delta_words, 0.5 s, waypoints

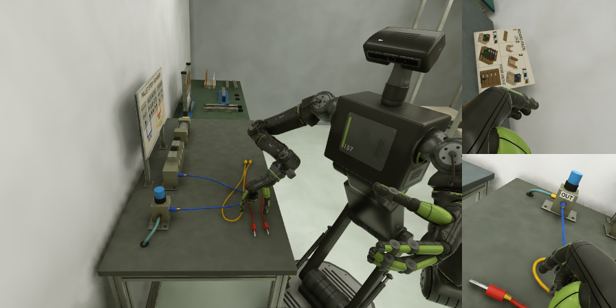R 111 652 747, -9 94 -33, -99 -11 -3, 49, tips 16 3 125, 15 91 126, 6 44 75, -10 40 66, -21 39 60. L 248 279 313, -94 -13 32, 34 -25 91, 96, tips 15 12 123, 21 -106 124, 4 -106 125, -13 -107 122, -28 -104 102. Base. Camera 1540, 2 49 87, 100 -4 0

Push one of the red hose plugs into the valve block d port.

R tipaway 5 cw 1 tipleft 3 open 1t499499500i500500500m500500500r500500500l501500500 L near 1 tipaway 0 B500501500
